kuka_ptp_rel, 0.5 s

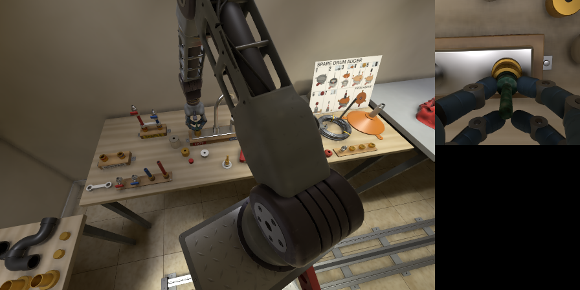R joints 2 53 100 1 28 -75, 772 -21 95, -1 0 -100, 31 95 0, 16, tips 19 -16 146, 18 16 146, -18 11 144, -18 -10 144. Torso joints 538. Base. Head -28 54. Camera 199 156 721, 53 -27 -81, -46 -89 0

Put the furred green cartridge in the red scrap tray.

PTP_REL {A1 -0.03, A2 -6.60, A3 4.55, A4 -0.03, A5 2.05, A6 0.07}
GRIP(0.0)
SET_thumb({thumb_x 0.0, thumb_y 3.6, thumb_z -0.9})
SET_index({index_x 0.0, index_y -4.0, index_z -0.9})
SET_middle({middle_x 0.0, middle_y -3.5, middle_z -1.1})
SET_ring({ring_x 0.0, ring_y 4.1, ring_z -1.1})
